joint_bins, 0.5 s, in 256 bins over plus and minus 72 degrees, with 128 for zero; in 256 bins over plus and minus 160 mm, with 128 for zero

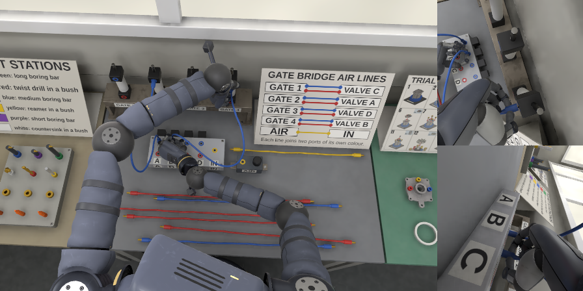R joints 45 7 -80 78 -22 -32 2, 596 144 51, 91 0 -42, 2 100 6, 1, tips 17 35 106, 19 57 108, 7 46 62, -10 44 56, -22 42 51. L joints 95 2 -99 54 -92 71 -17, 698 -62 228, 42 -63 -65, 6 -70 72, 1, tips 17 -35 105, 18 -58 107, 6 -45 63, -10 -43 55, -22 -41 51. Torso joints 743. Base. Camera 82 -48 1191, 40 2 -92, 5 -100 0

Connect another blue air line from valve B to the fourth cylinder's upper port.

128 128 128 127 128 129 128 19 126 108 138 125 147 139 128 128 128 128 128 128 128 128 128 126 121 129 113 130 129 119 0 128 128 128 128 128 128 128 128 128 128 128 128 128 128 128 128 128 128 128
